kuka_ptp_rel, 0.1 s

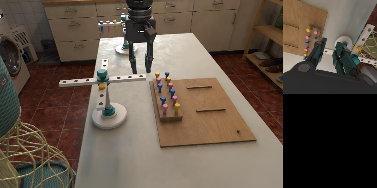R joints 144 20 40 108 -42 -61 143, 669 -52 259, -1 0 -100, -100 1 1, 30. Torso joints 589. Base. Camera 624 -602 573, 6 78 -62, 99 -10 -2

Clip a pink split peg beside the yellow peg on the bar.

PTP_REL {A1 -1.92, A2 -0.70, A3 -0.43, A4 -1.85, A5 -0.51, A6 0.72, A7 -0.50}
